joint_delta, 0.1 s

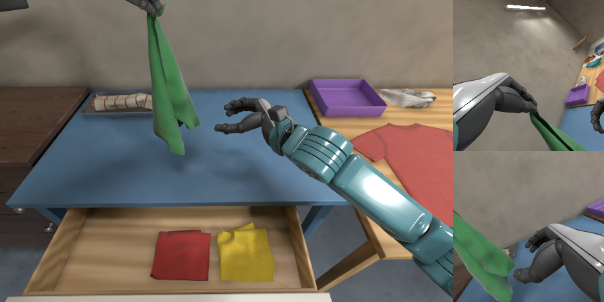R joints 50 28 -47 121 15 -54 112, 562 2 975, 29 90 -34, 95 -30 0, 52, tips 15 13 124, 21 80 125, 4 80 125. L joints 95 50 -50 109 78 -49 16, 579 119 1185, 45 -46 -76, -54 54 -64, 0, tips 15 -43 126, 22 -50 126, 3 -53 126. Torso joints 218. Base. Head 0 47. Camera 186 0 1271, 68 0 -73, 0 -100 0

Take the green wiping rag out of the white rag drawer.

R498489498498486492503501t500500500i500500500m500499500 Lt502479492i499510495m502508497 B500500500
